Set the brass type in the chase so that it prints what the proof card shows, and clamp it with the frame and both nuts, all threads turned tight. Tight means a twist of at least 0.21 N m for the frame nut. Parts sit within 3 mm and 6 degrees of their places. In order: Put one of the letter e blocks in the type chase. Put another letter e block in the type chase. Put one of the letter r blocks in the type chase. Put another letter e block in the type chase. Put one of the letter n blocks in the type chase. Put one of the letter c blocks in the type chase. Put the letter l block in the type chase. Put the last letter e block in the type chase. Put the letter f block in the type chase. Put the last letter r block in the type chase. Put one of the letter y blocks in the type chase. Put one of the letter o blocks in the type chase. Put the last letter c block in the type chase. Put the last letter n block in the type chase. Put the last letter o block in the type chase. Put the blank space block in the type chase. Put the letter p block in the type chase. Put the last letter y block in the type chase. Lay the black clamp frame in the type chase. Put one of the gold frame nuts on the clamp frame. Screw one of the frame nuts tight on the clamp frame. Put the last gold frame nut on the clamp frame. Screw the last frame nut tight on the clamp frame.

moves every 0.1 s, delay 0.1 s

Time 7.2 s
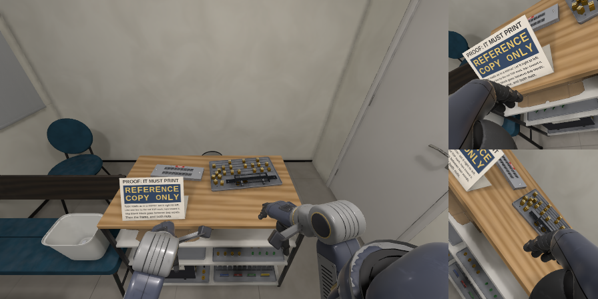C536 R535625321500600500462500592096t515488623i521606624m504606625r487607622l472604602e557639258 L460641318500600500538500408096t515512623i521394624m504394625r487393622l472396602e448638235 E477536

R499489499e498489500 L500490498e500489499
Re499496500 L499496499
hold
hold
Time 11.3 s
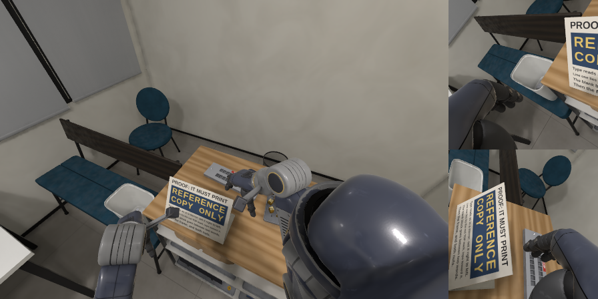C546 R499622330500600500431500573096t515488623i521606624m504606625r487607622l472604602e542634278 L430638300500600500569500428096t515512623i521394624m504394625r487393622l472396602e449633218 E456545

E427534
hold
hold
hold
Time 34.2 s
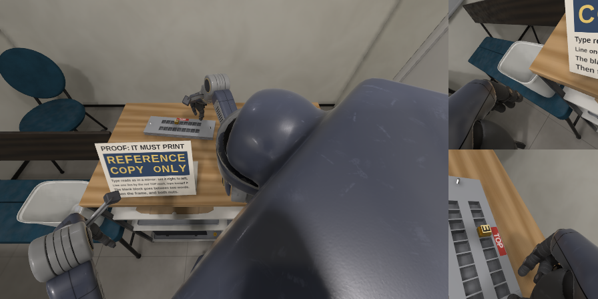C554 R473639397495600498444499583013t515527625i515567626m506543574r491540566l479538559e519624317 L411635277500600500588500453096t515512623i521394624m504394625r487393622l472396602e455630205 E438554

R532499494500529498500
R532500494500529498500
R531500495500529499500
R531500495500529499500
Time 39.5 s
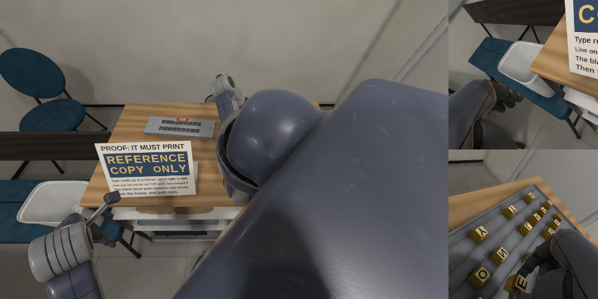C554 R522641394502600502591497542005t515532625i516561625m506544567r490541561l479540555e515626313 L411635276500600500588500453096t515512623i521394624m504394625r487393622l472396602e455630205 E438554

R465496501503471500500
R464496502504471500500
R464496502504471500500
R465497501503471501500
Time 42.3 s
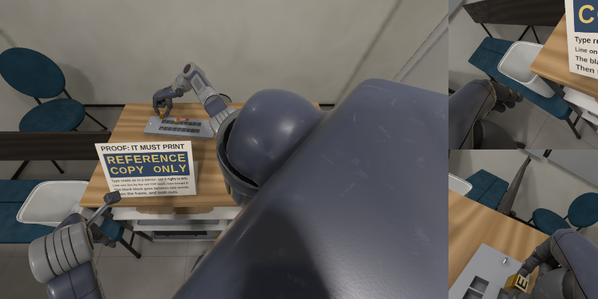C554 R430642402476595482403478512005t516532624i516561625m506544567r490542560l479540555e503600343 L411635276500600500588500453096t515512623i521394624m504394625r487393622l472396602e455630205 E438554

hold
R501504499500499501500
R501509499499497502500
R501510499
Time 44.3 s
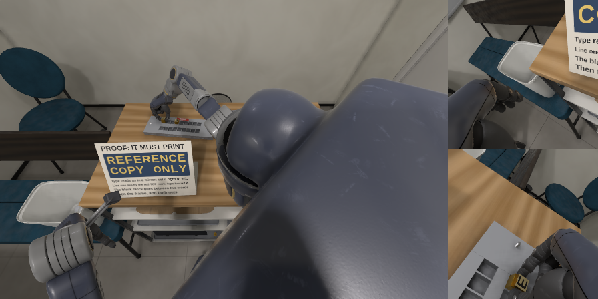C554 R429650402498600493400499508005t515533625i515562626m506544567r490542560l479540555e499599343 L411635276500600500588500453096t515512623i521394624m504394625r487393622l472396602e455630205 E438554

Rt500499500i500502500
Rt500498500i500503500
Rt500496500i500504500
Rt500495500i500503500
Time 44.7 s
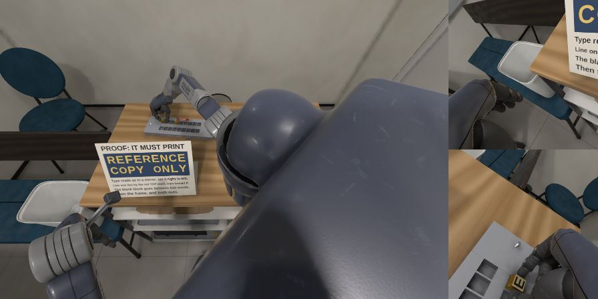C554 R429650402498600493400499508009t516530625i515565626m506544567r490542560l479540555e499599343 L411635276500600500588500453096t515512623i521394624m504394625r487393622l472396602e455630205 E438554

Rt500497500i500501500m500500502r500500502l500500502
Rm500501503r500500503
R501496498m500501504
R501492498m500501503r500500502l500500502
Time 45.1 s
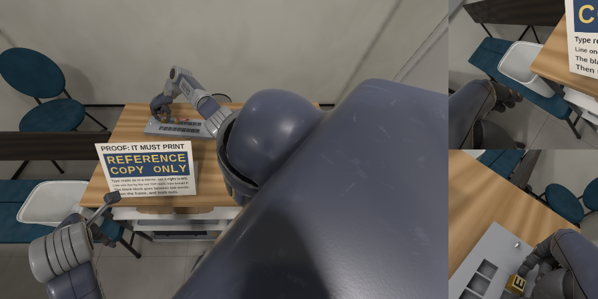C554 R429650402498600493400499508013t516527625i516567626m506544569r490541562l478540556e499599343 L411635276500600500588500453096t515512623i521394624m504394625r487393622l472396602e455630205 E438554

R501486498m500500502r500500502e503495504
R500480499m500500502l500500502e504493505
R505480500500502500500t499500500
R515486500500507500500r500499501l500499501
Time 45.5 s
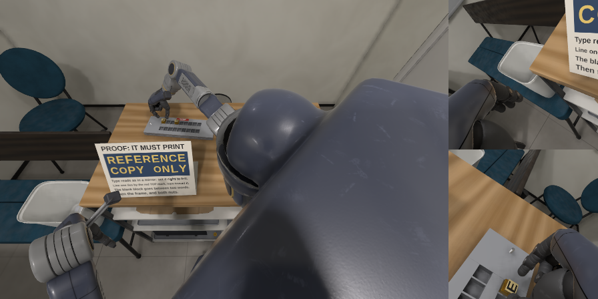C554 R429644402498600493400499508013t516527625i516567626m506544572r490541564l478540558e501598344 L411635276500600500588500453096t515512623i521394624m504394625r487393622l472396602e455630205 E438554

R526492501500512500500m500499501
R536494502500516500500r500499501l501499501
R543495503501520500500m500499501
R548496504501524499500
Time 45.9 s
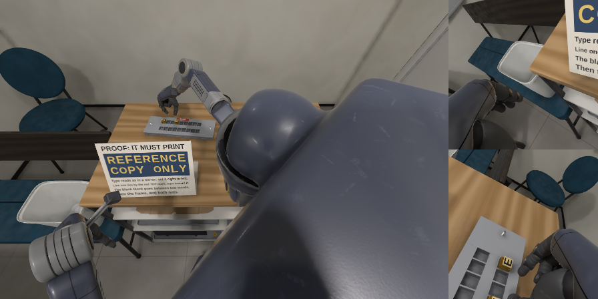C554 R442640403497600494404499529013t515527625i516567626m506544573r490540565l479539560e511604341 L411635276500600500588500453096t515512623i521394624m504394625r487393622l472396602e455630205 E438554

R551497505500527499500
R553497505500529500500
R553497505500529499500
R552498505500529499500
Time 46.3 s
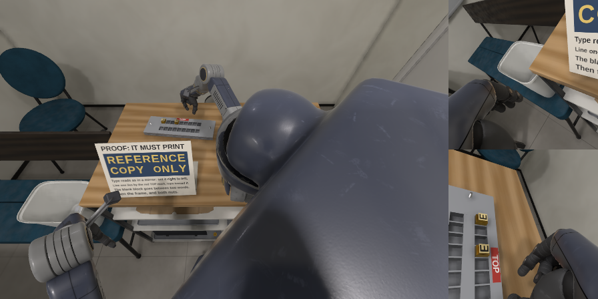C554 R465639406495600497425499566013t515527625i516567626m506543574r490540566l479539560e522614330 L411635276500600500588500453096t515512623i521394624m504394625r487393622l472396602e455630205 E438554

R552499505500529499500e513512481
R552499505500529498500e511509483
R552499505500530498500e506507485
R552499505500530499500e504506488
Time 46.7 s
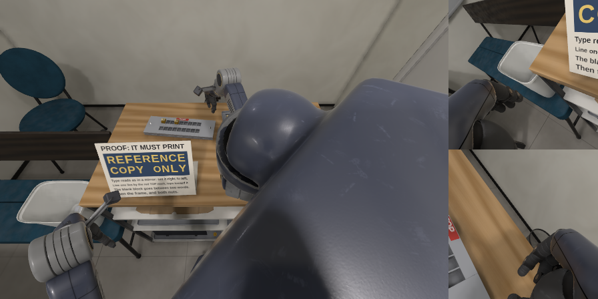C554 R488639409495600499461499592013t515527625i516567626m506543574r490540566l479539560e527620321 L411635277500600500588500453096t515512623i521394624m504394625r487393622l472396602e455630205 E438554

R552500505500529499500
R553500505500529498500
R552500505500529498500
R552500505500530499500
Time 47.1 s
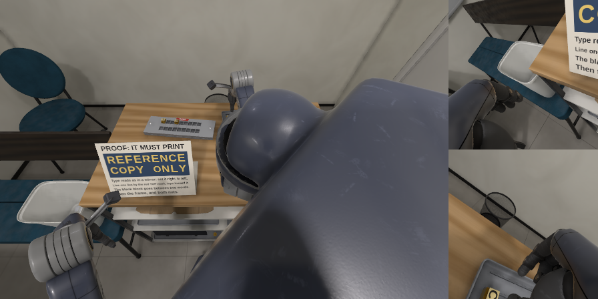C554 R511639411497600501506499600013t515527625i516567626m506543574r490540566l479539560e529622317 L411635277500600500588500453096t515512623i521394624m504394625r487393622l472396602e455630205 E438554

R552500505500530499500
R552500505499529499500
R552501505499529499500e508491511
R552501506500530499500
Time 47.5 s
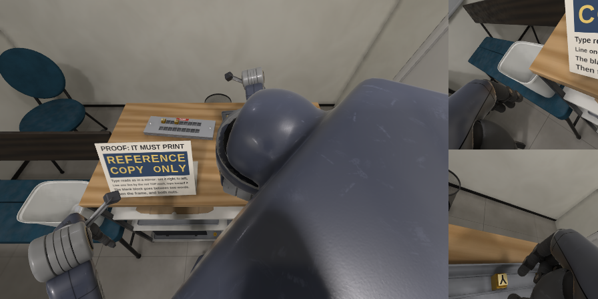C554 R537640414498600501554500584013t515527625i516567626m506543574r490540566l479539560e531620320 L411635277500600500588500453096t515512623i521394624m504394625r487393622l472396602e455630205 E438554

R552502505499530499500
R552502505499529499500
R551502505500529499500
R549503505499528499500
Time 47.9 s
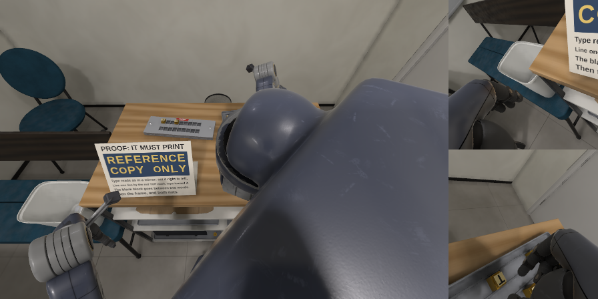C554 R561641417499600501586500551013t515527625i516567626m506543574r490540566l479539560e534614327 L411635276500600500588500453096t515512623i521394624m504394625r487393622l472396602e455630205 E438554

R543504504499525499500
R536504503500522499500
R526504502500518499500
R517503501500513499500
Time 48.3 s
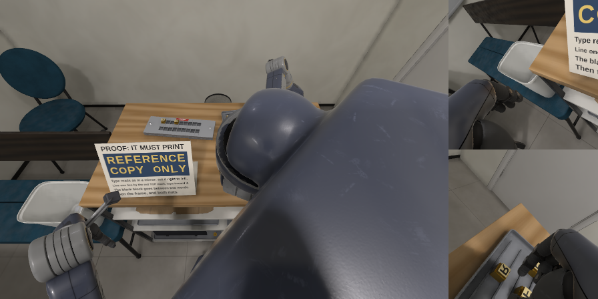C554 R576643418500600500598500522013t515527625i516567626m506543574r490540566l479539560e536606334 L411635276500600500588500453096t515512623i521394624m504394625r487393622l472396602e455630205 E438554

R510502500500508500500
R504501499500504500500
hold
hold
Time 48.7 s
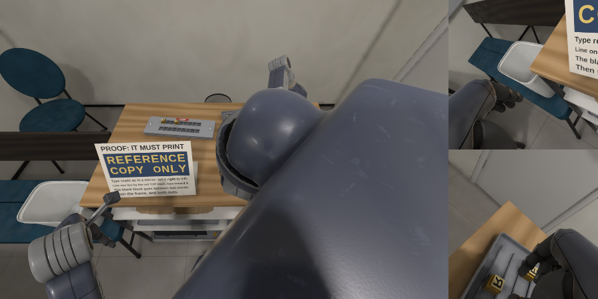C554 R579644419500600500599500511013t515527625i516567626m506543574r490540566l479539560e537601338 L411635276500600500588500453096t515512623i521394624m504394625r487393622l472396602e455630205 E438554

hold
R499504506500499500500
R498510512
R498512510500499500500
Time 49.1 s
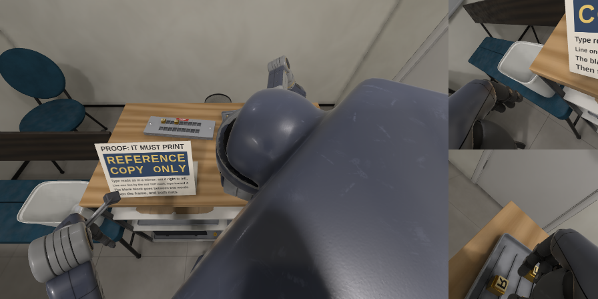C554 R579646421500600499599500512013t515527625i516567626m506543574r490540566l479539560e536600339 L411635276500600500588500453096t515512623i521394624m504394625r487393622l472396602e455630205 E438554

R500513504
R500511501
R500507499
R500503499
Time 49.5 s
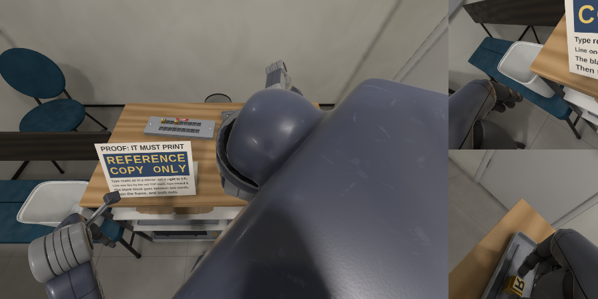C554 R579652423500600499599500513013t515527625i516567626m506543574r490540566l479539560e535597342 L411635276500600500588500453096t515512623i521394624m504394625r487393622l472396602e455630205 E438554

hold
hold
Rt500505500i499496500
Rt500506500i500495500
Rt500506500i500494500
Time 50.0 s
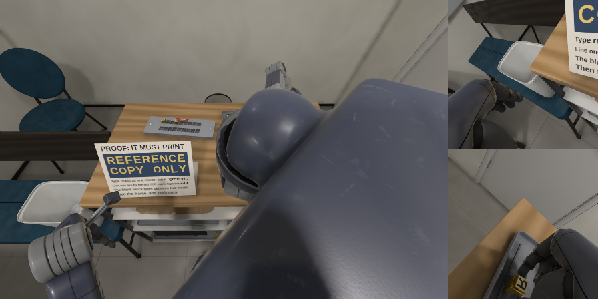C554 R579652424500600499599500513012t515528625i515566626m506543574r490540566l479539560e535597342 L411635276500600500588500453096t515512623i521394624m504394625r487393622l472396602e455630205 E438554

Rt500501500i501494500
Rt501504499i501496499m500500499l500500499
Rt501506498i501496498m500500497r500500497l500500498
Rt501509498i501494498l501500497
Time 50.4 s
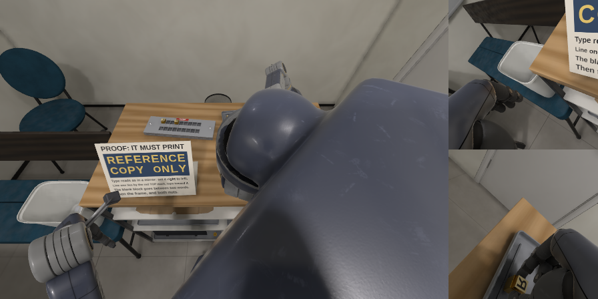C554 R579652424500600499599500513006t515531625i516561626m506543573r490540566l479539559e535597342 L411635276500600500588500453096t515512623i521394624m504394625r487393622l472396602e455630205 E438554

Rm500500497r500500497
Rm500500497r500500497l500500498
Rt500507498m500500497l500501498
hold
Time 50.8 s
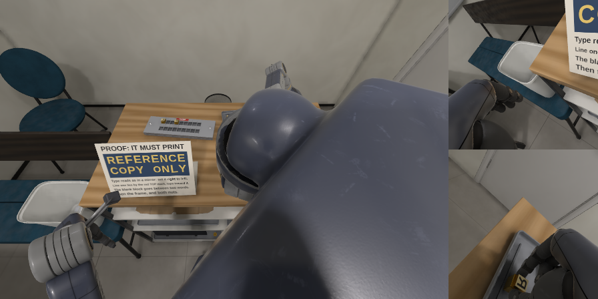C554 R579652424500600499599500513005t515533625i516562626m507544570r490540562l479539556e535597342 L411635276500600500588500453096t515512623i521394624m504394625r487393622l472396602e455630205 E438554

R501498498m500500498r500501499l500501499
R501494498
R500489498
R500482499
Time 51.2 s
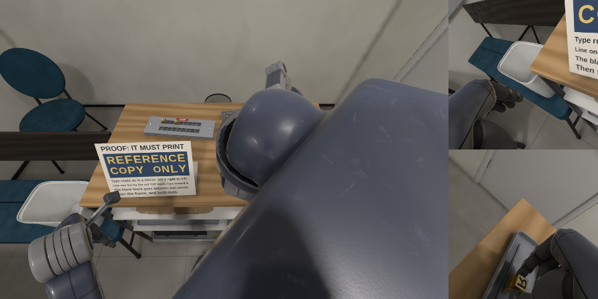C554 R579651423500600499599500513005t515533625i516562626m507544567r490541560l479540555e535597342 L411635276500600500588500453096t515512623i521394624m504394625r487393622l472396602e455630204 E438554

R499479499
R494482497501496500500
R487489495501491500500e502518487
R479493493501486499500e501524481
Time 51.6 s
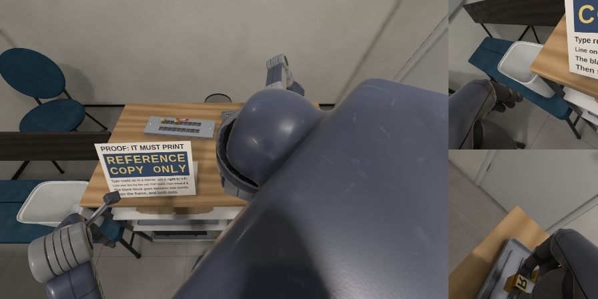C554 R577644423500600500599500515005t515533625i516562626m507544567r490541560l478540555e535598341 L411635276500600500588500453096t515512623i521394624m504394625r487393622l472396602e455630204 E438554

R473493492502482499500
R467494490502477499500
R465495489502474499500
R464495489503472500500
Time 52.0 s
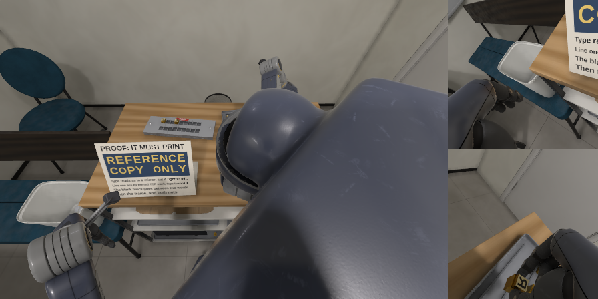C554 R566641420502600503591497542005t515533624i516562626m507544567r490541560l478540555e535610331 L411635276500600500588500453096t515512623i521394624m504394625r487393622l472396602e455630205 E438554

R463495490503471500500
R463496490503471500500
R464497489503471501500
R464497489503471501500
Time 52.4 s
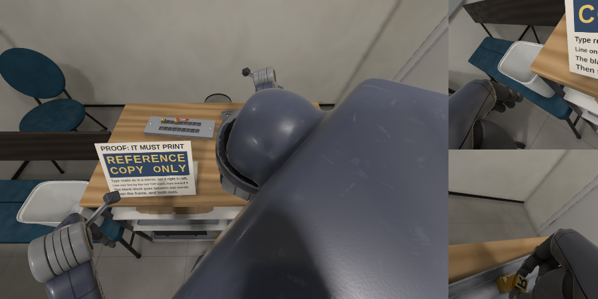C554 R549640417501600508564494576005t515533624i516562626m507544567r490541560l478540555e532620319 L411635276500600500588500453096t515512623i521394624m504394625r487393622l472396602e455630205 E438554

R464497490503471502500t502506499e501508482
R464497490503471502500e501506486
R465498490503471502500e494506490
R464499490502470502500e493505493
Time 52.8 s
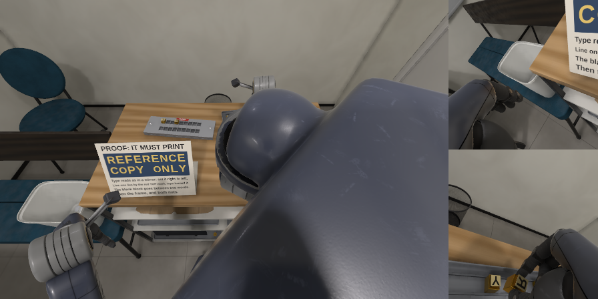C554 R533639413495599511525490596005t515533625i516562626m507544567r490541560l478540555e531624311 L411635277500600500588500453096t515512623i521394624m504394625r487393622l472396602e455630205 E438554

R464498490502470503500
R464498490502471503500
R464498490502471503500
R464499490501471503500
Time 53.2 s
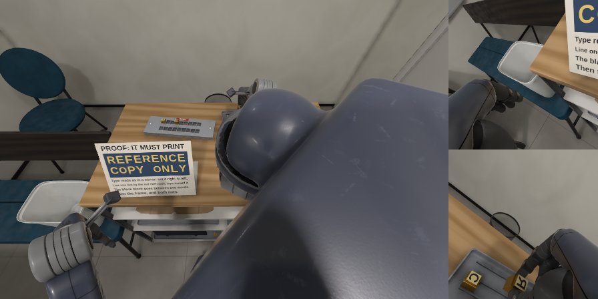C554 R514638408486598510476487596005t516532625i516561626m507544567r490541560l478540555e530625309 L411635277500600500588500453096t515512623i521394624m504394625r487393622l472396602e455630205 E438554

R464500490501471503500
R464500491501470504500
R464500491500470504500
R464500491500471503500
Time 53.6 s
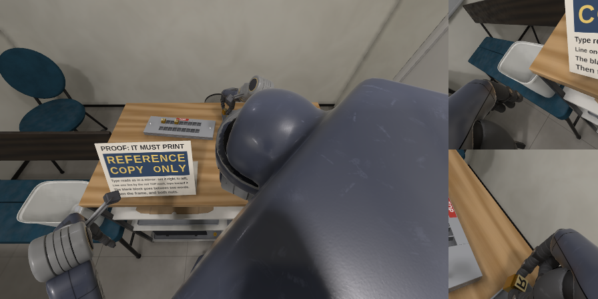C554 R497639404478597503436483575005t516532625i516561626m507544567r490541560l478540555e531622315 L411635277500600500588500453096t515512623i521394624m504394625r487393622l472396602e455630205 E438554

R464500491500471503500
R465501491499472504500e500484525
R467502492499473504500
R473503493499477503500
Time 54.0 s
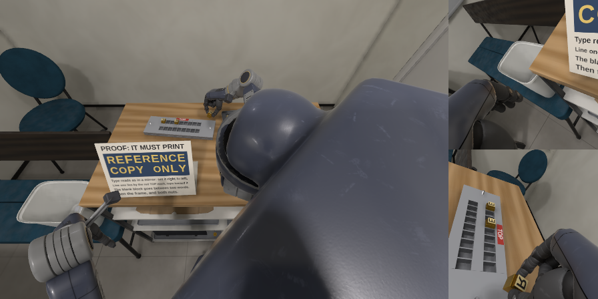C554 R481640400474596491411480541005t516532625i516561626m507544567r490541560l478540555e530616326 L411635276500600500588500453096t515512623i521394624m504394625r487393622l472396602e455630205 E438554

R478503494499481502500
R485503496499485501500
R491502497500489501500
R496501498500494501500t500507498
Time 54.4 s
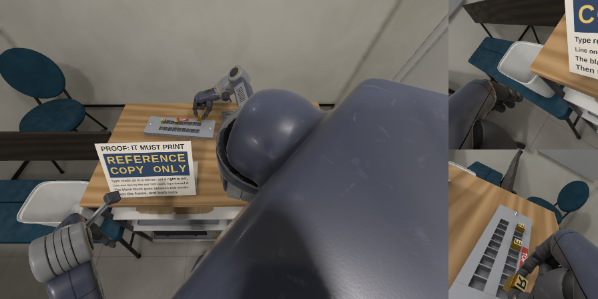C554 R473641398475595483404478518005t516532625i516561626m507544567r490541560l478540555e527612332 L411635276500600500588500453096t515512623i521394624m504394625r487393622l472396602e455630205 E438554

hold
hold
R501505498
R501511498501499501500
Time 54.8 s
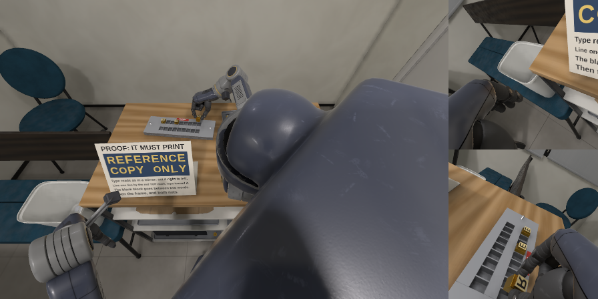C554 R472642398476595482403478512005t515533625i516562626m507544567r490541560l478540555e526610334 L411635276500600500588500453096t515512623i521394624m504394625r487393622l472396602e455630205 E438554

R501511498
R501508499
R501505499
R501503499
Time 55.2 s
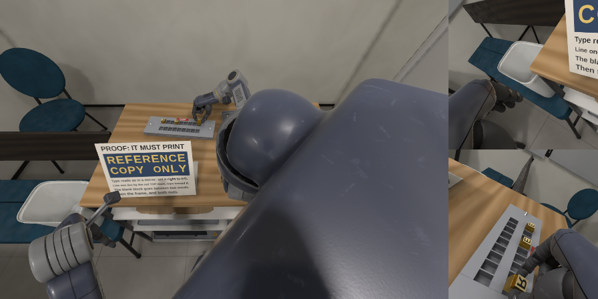C554 R472647398475595482403477511005t515533625i516562626m507544567r490541560l478540555e526611333 L411635276500600500588500453096t515512623i521394624m504394625r487393622l472396602e455630205 E438554

R502501501
R503499502501500499500
R501499499505500493500
R498500496509500487500
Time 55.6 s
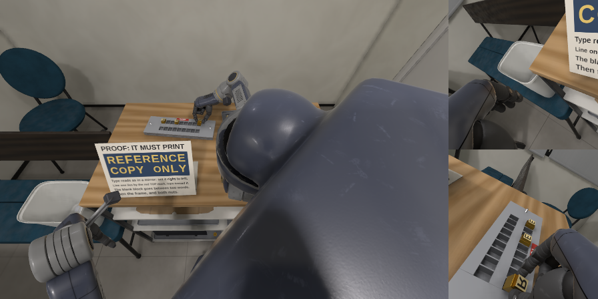C554 R472648399475595483403477511005t515533625i516562626m507544567r490541560l478540555e526611334 L411635276500600500588500453096t515512623i521394624m504394625r487393622l472396602e455630205 E438554

R495501495509500484500
R495503495507500485500
R497503497504500491500
R499502498
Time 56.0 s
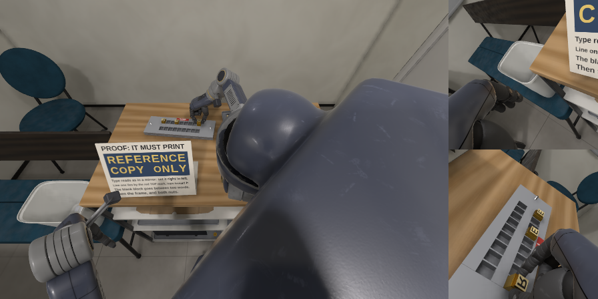C554 R471649398496600494400497509005t515533625i516562626m507544567r490541560l478540555e526613332 L411635276500600500588500453096t515512623i521394624m504394625r487393622l472396602e455630205 E438554

R500501498
R500500498
hold
hold
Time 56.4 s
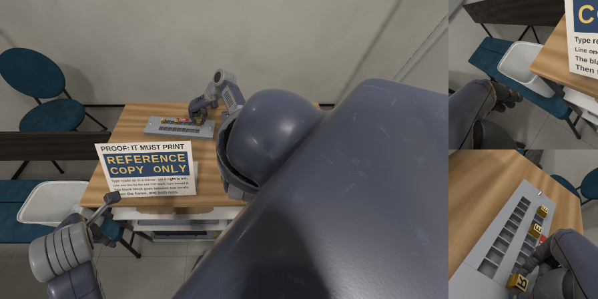C554 R471650398499600495400499509005t515533625i516562626m507544567r490541560l478540555e525613331 L411635276500600500588500453096t515512623i521394624m504394625r487393622l472396602e455630205 E438554

Rt500503499i500496499
Rt500501500i500500501
Rt500499500i500502500
Rt500497500i500503500
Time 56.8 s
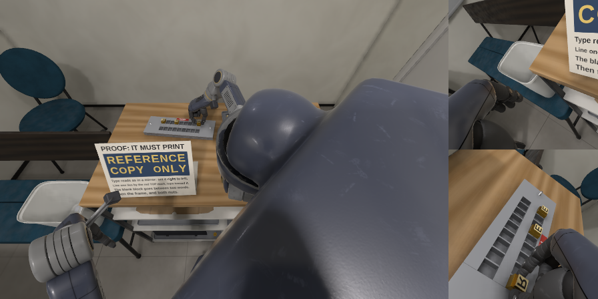C554 R471650398499600495400499509006t515533625i515563626m507544567r490541560l478540555e525613331 L411635276500600500588500453096t515512623i521394624m504394625r487393622l472396602e455630205 E438554

Rt500496500i500503499
Rt500495500i500504500m500500502r500500501l500500501
Ri499502500m500500504r500500502l500500502
Ri499500500m500500505
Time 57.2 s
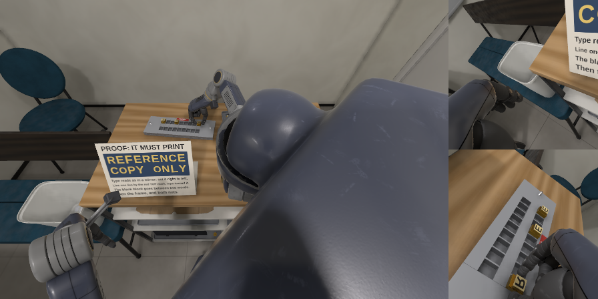C554 R471650398499600495400499509011t515529625i516567626m507543567r490541560l478540555e525613331 L411635276500600500588500453096t515512623i521394624m504394625r487393622l472396602e455630205 E438554

Rm500500505r500500502l500500502
Ri500499499m500500502r500500502
R500496499m499500502r500500502l500500502
R500492499r500500502
